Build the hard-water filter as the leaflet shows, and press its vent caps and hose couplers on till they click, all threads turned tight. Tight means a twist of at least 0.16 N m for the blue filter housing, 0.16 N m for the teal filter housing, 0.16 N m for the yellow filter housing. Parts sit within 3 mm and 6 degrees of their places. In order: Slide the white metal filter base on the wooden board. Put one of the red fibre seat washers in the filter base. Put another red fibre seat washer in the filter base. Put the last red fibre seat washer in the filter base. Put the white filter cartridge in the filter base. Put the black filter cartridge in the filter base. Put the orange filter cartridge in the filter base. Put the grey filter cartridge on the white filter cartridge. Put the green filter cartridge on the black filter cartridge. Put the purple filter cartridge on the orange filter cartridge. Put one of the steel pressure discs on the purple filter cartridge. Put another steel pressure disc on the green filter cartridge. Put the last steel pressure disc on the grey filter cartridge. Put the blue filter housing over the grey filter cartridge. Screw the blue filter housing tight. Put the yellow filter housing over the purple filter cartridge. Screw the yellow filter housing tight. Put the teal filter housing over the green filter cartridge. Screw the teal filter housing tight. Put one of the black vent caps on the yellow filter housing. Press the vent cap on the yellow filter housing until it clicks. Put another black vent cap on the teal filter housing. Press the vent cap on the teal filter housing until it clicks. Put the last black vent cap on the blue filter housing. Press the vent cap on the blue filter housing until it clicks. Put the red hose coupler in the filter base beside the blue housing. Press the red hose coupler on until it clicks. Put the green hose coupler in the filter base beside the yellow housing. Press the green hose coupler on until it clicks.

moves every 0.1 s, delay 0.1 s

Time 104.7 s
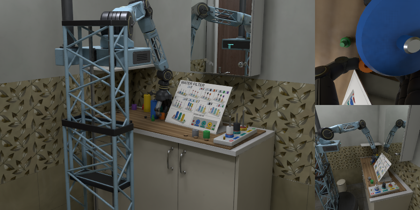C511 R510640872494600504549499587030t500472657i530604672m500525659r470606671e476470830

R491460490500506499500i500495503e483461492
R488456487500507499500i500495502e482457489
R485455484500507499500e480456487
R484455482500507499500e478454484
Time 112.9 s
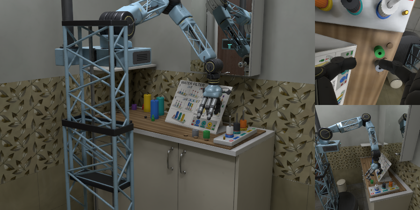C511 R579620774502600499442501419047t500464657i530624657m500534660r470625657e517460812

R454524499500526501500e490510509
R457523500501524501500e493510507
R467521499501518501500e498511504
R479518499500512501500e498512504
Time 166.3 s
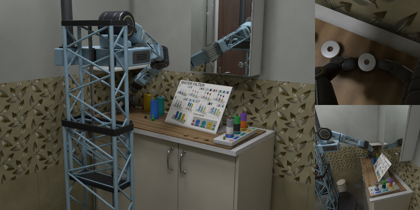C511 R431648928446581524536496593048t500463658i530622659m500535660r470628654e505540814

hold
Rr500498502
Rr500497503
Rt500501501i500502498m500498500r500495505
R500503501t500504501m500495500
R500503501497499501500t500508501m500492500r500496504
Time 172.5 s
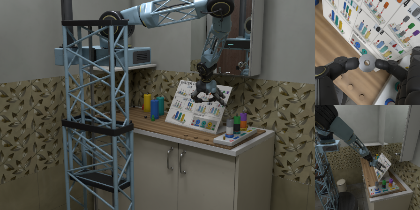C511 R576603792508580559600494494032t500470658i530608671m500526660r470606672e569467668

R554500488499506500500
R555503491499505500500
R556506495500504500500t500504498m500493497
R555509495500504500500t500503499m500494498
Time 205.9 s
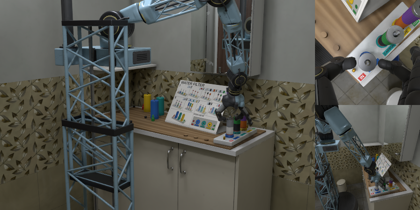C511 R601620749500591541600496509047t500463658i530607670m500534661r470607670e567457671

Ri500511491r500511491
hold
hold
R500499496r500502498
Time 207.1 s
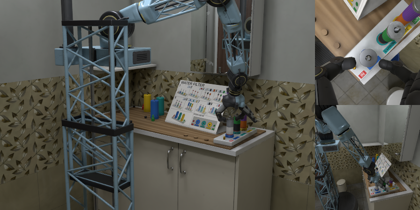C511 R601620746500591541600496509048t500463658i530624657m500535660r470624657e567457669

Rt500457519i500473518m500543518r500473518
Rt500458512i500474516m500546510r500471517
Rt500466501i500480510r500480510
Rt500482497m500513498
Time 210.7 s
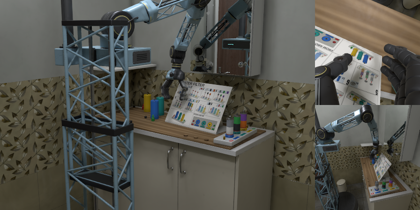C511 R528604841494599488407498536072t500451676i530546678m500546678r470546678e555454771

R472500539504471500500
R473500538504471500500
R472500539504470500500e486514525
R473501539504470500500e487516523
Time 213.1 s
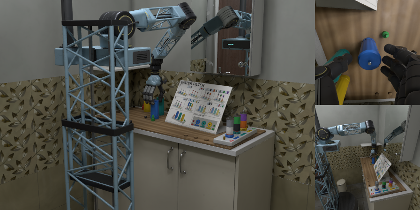C511 R499619885500600500428500431072t500451676i530546678m500546678r470546678e539481800

R500501500t500502500i500498500m500498500r500498500
Rt500505500i500495500m500495500r500495500
R500501500t500509500i500492500m500492500r500492500
Rt500511500i500490500m500490500r500490500
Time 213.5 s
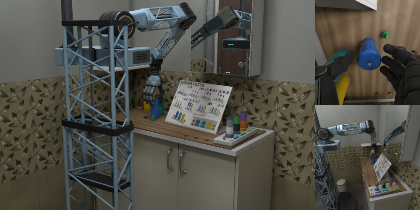C511 R499619884500600500428500431066t500454676i530543678m500543678r470543678e539481800

Rt500512500i500489500m500488500r500489500
Rt500503499i500499500m500498500r500498500
Rt500507498i500498499m500496499r500498499
Rt500514496i500496499m500492498r500496499
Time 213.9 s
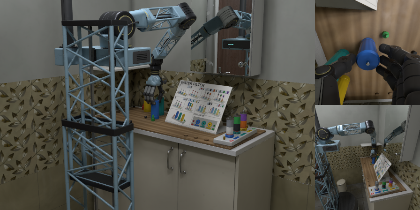C511 R499619885500600500428500431053t500462676i530535678m500538679r470535678e539481800

Rt500517495i500492498m500489497r500493498
Rt500515496i500494499m500488497
Rt500515497i500494499m500482497r500493499
Rt500513497m500480496
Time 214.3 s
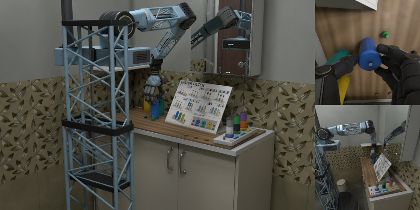C511 R499619885500600500428500431050t500467674i530528676m500541678r470529676e539481800

Rt500514497i500495499m500478496
Rt500515496i500495499m500477495
R500498499
R501493498
R504486495
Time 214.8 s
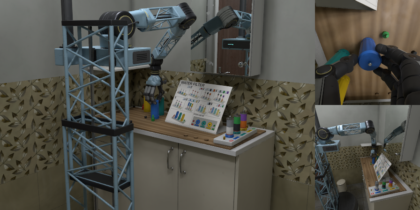C511 R499619884500600500428500431050t500467675i530526676m500540678r470526676e539481800

R509478488e511483486
R514473479e517478478
R519471469
R521473461500500501500
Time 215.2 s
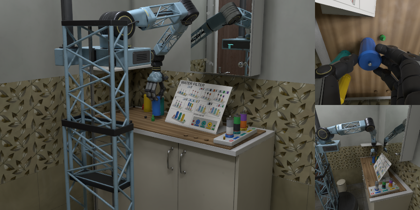C511 R502611880500600500428500431050t500467675i530525676m500540678r470526676e543474795

R521476456e523471462
R523480454e522476461
R526484454499499501500
R530488455
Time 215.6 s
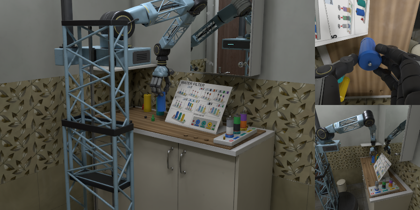C511 R511601862500600501428500431050t500467675i530525676m500540678r470526676e552461779

R532490457e518482458
R533491458e517485458
R534491458e515485457
R534491458e512484457
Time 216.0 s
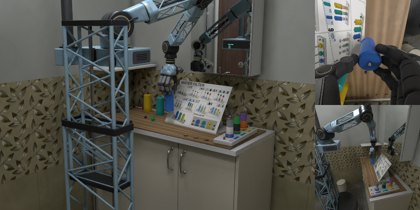C511 R524596844499600501429500430050t500467675i530525676m500540678r470526676e560453761

R534491458e511486456
R535491459500499500500i500498500r500497499e509487456
R535491458e507487456
R534491458e505488456
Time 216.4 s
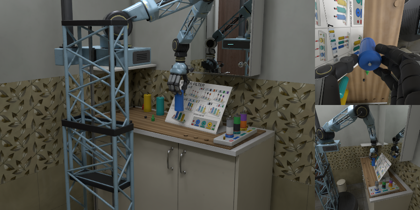C511 R539592826499600501429500430050t500467675i530526676m500540678r470526676e565446742

R533491458499500499500e504489456
R534491459e502490456
R535491459
R535491459
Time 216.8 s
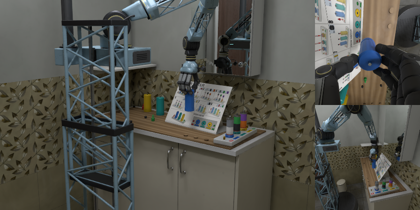C511 R554588808500600500429500429050t500467675i530526677m500540678r470525676e566441723

R534490458500499500500e497492457
R533491458e497494456
R534492458e495495458
R535491459e493494460
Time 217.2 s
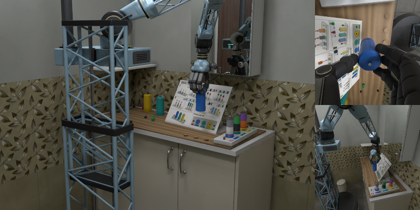C511 R568585790500600500430500429050t500467675i530526677m500540678r470525676e565438704

R534491459e493497461
R534490458e492497463
R534492458e492499464
R534492459500499499500e491500466
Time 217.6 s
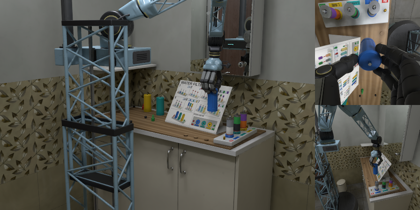C511 R583581772500600500430500429050t500467675i530526677m500540678r470525676e562436687

R533492460e491501468
R531493462e492502472
R525498470499500500500e496505480
R517503479
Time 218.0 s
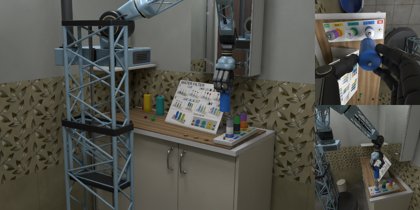C511 R597578755500600500431500428050t500467675i530526677m500540678r470525676e559436673

R509504490
hold
Rt500515497i500497499
hold
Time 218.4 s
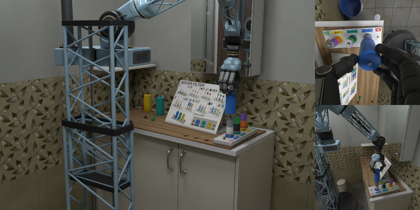C511 R602579749500600500431500428050t500467675i530526677m500540678r470525676e558438669

R500501500
R500507501499500500500
R501513503497500501500
R501515503
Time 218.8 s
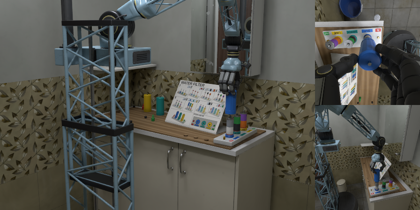C511 R602580749500600499431499428050t500467676i530525676m500540678r470525676e559439670

R500514501
R499512500
R499512500
R500516500
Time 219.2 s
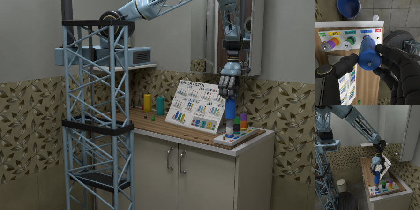C511 R602586750499600497431497428050t500467676i530525676m500540678r470525676e562442673

R500521500e507515501
R500524500
R500526500
R500527500
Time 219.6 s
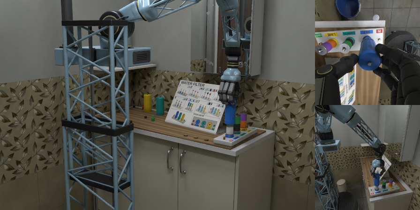C511 R602595750499600497431497428050t500467676i530525676m500540678r470525676e565448675

R499527501
R500523499e507518503
R500519500
R500514500
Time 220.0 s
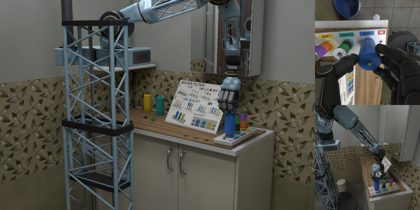C511 R602606750499600497431497428050t500467676i530525676m500540678r470525676e568456677

R500509501
R499504500
hold
R500501500
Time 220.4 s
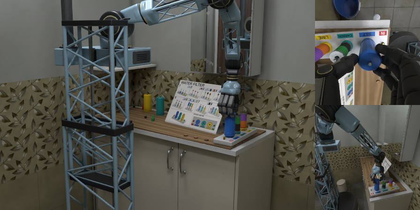C511 R602610750499600497431497428050t500467676i530525676m500540679r470525676e570459678

hold
R500501500500502500500
R500501500500513500500
R500501499500525500500
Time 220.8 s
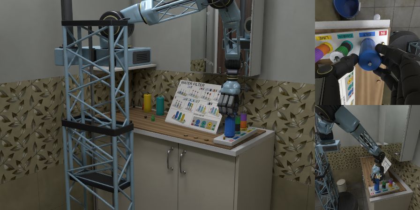C511 R602610750499600497429498430050t500467676i530525676m500540679r470525676e570459678

R500501499500536501500e500481526
R501501498500544501500e499472538
R501501498499548500500
R500501497499548500500
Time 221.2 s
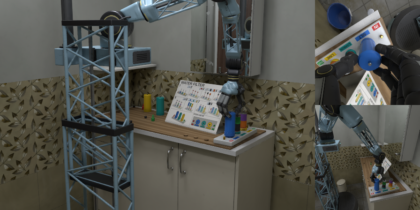C511 R602610749498600499402498478050t500467676i530525676m500540678r470525676e569451687

R500501497500548501500
R500501497500549501500e498491515
R499501497499550500500
R499501497499550500500
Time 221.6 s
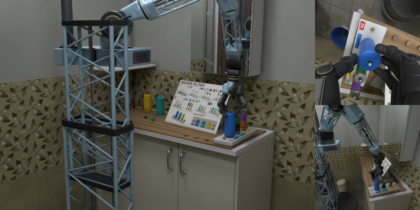C511 R602610748497600501412497547050t500467676i530525676m500540678r470525676e568445695

R498501498500550501500
R498501498500551501500e497491520
R498501498500551501500
R497501498499551500500
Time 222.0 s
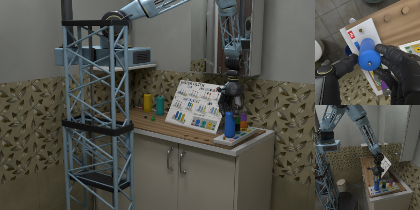C511 R602610748498600503467497594050t500467676i530525676m500540678r470525676e566440704

R497501499499552500500
R497501499500552500500
R497501500500552500500t500514496r500498500
R497501500500552501500
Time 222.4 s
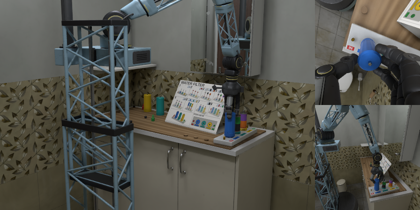C511 R601610748501600503541497591050t500467676i530525676m500540678r470525676e564435717

R497501501500552501500
R498501501500552500500
R498501502499552500500t500513497
R498501502499551500500
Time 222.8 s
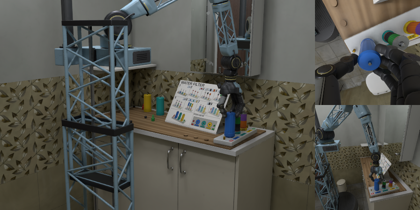C511 R600610748503600503593497537050t500467676i530525676m500540678r470525676e561433729

R499501502500551500500
R499501502500552500500t500512497i500498500r500499500
R499501502500552500500i500499500
R500501502499552500500
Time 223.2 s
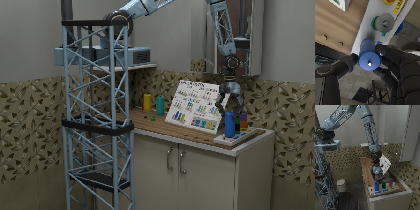C511 R600610749504600500593497463050t500467676i530525676m500540678r470525676e558433741

R500501502499552500500t500511497m500480496
R501501502500551500500e492506527
R501501501500551500500m500479495r500500499
R501501501499552500500
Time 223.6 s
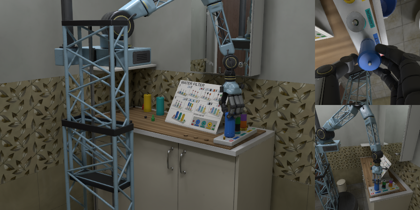C511 R601610750503600498541497409050t500467676i530525676m500540679r470525676e555434753

R501501502499552500500t500512497e491510531
R502501501499551500500t500515496i500499500m500479495r500499500
R502501500500551500500i500498499m500478494r500498500
R502501500500551500500t500516496i500497499m500477494r500497500
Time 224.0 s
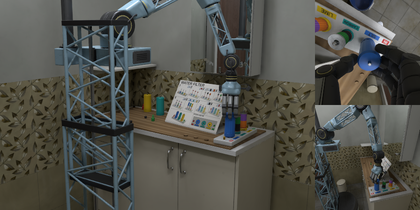C511 R602610750500600497467497406050t500467676i530525676m500540678r470525676e551438765

R502501500499551500500
R501501499499550500500
R501501499499547500500
R501501498500540500500
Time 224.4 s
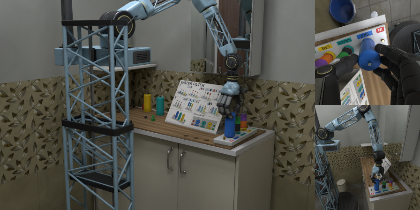C511 R602610750499600498412498453049t500467676i530525676m500540678r470525676e547443776

R501501499500529500500
R501501499500514500500t500514497i500498500m500477495
hold
Rm500479496r500498500
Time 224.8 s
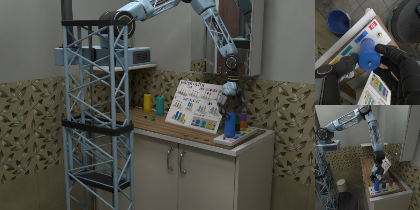C511 R602610749498600499401498487049t500467676i530525676m500540678r470525676e545446780

Rt500513497m500481496r500499500
Rt500508498i500499500m500488498
R500500500t500501500m500498500r500499500
Rt500499500i500501500m500499500r500500499
Rt500499500m500500499r500501500
R500500500500495500500t500499500i500501500m500500499
R498499499500482500500t500499500i500502500m500501500r500502500
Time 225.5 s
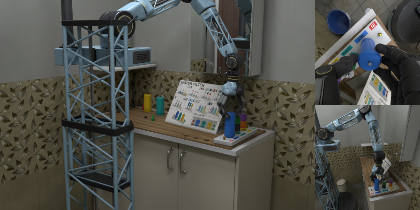C511 R603610750498600499401498486053t500465676i530526677m500542678r470526676e545446780

R496499499501470499500t500496500i500505500m500503500r500505500
R496499499502461499500t500491500i500512501m500507500r500514501
R496499499502456499500t500489499i500514501m500507500r500515501
R498499499501452500500t500490499m500504500r500511501
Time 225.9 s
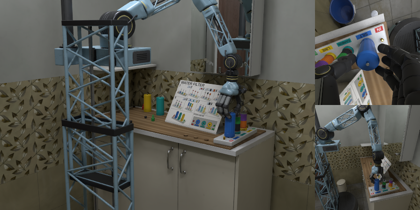C511 R601610749500600499418499443064t500459676i530534677m500546678r470535677e547442774

R499499500501449500500t500496500m500501500
R500499500501447500500t500501500m500498500
R501499499501446500500
R500500500500446500500m500497500
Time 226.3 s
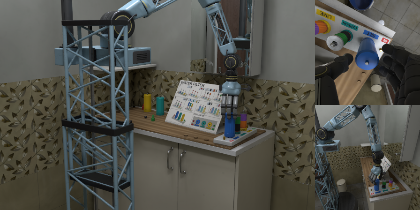C511 R601610749500600500480500402071t500454676i530541678m500548678r470542678e552437762

R500500501500446500500m500497500
R500500500500445500500m500497500
R501500499501445501500m500497500
R501500500501446501500m500497500
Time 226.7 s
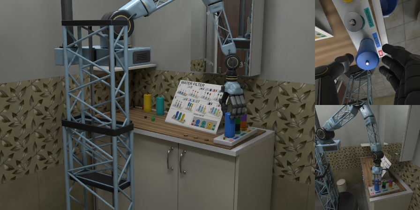C511 R601610749501600499557499418067t500455676i530542678m500545678r470542678e555435752

R500500500501446500500
R499499501501446500500
R500499500500446500500e507499474
R501500500500446500500
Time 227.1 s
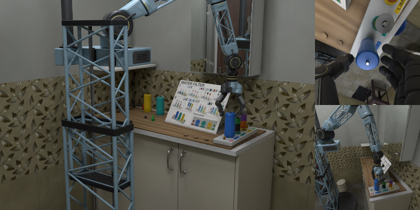C511 R601610749500600500599500484065t500455676i530542678m500543678r470542678e558434742

R500500500501446500500
R499500501501446500500
R499500500500446500500
R500500500500445500500
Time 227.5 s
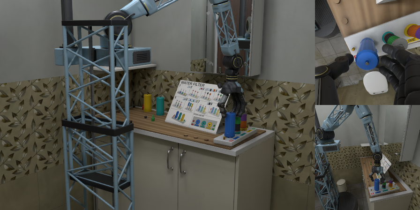C511 R601610749500600500580500561065t500455676i530542678m500543678r470542678e561434731

R500500501500445500500
R499500500500446501500
R499500500500446501500
R499500500501446500500
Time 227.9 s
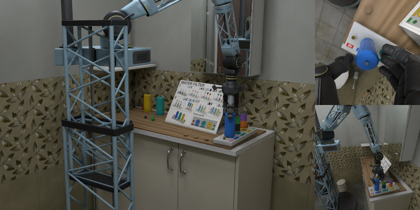C511 R601610749500600499511501599065t500455676i530542678m500543678r470542678e563435722

R500500500501446500500
R499500499501447500500
R500500499501448500500
R499500499500449500500
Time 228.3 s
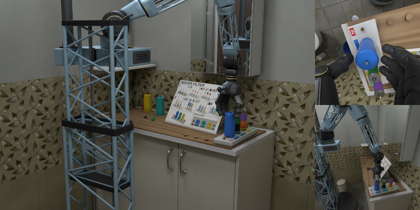C511 R601610749500600500437500577065t500455676i530542678m500543678r470542678e566438710

R500500500500450500500
R500500500500451500500
R500500499501452500500
R499500499501453500500e502513474
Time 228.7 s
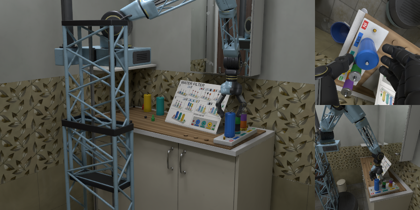C511 R601610749500600499401500514065t500455676i530542678m500543678r470542678e567442699

R499500500500453500500
R500500500500454500500
R501500500500459500500e502512481
R500500500501465500500
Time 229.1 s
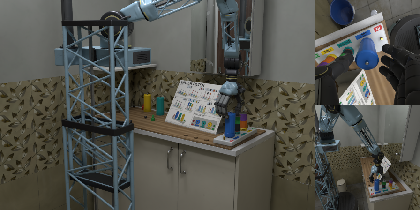C511 R601610749500600499414500449065t500455676i530542678m500543678r470542678e568447690

R499500500501478500500
R499500500500491500500
hold
hold
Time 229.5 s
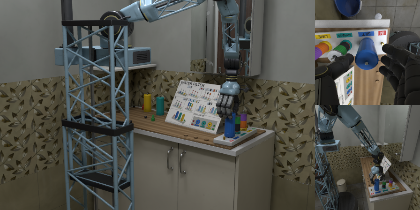C511 R601610749500600500431500427065t500455676i530542678m500543678r470542678e568450685

R501500500t500501500i500499501m500498500r500499501
R502500501t500505500i500496501m500495500r500496501
R501500502t500508500i500492500m500492500r500492500
R501500502t500511500i500494500m500490500r500490500
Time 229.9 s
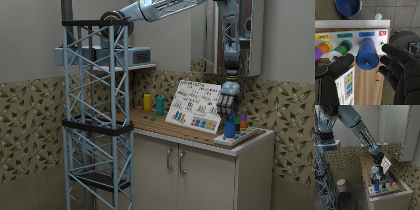C511 R601610749500600500431500428060t500457676i530539678m500540679r470540678e569450685

Rt500505500i500494500m500494500r500495500
R501500501t500501500i500495500m500500499r500495500
R501500501t500506498i500497499m500494498r500498499
R501500502500502500500t500513496i500495498m500490497r500495498
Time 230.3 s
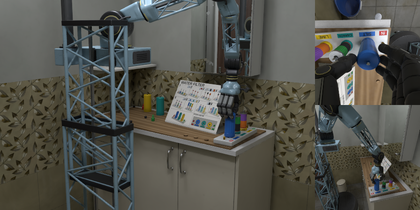C511 R602610749500600500431500428053t500462676i530532678m500538679r470532678e569451685

R501500501500513500500t500518495i500493498m500486497r500493498
R501500500500525500500
R501500499500536499500t500516496i500495499m500483497r500495499e499491512
R501499498500542499500t500516495i500496499m500480496r500495499
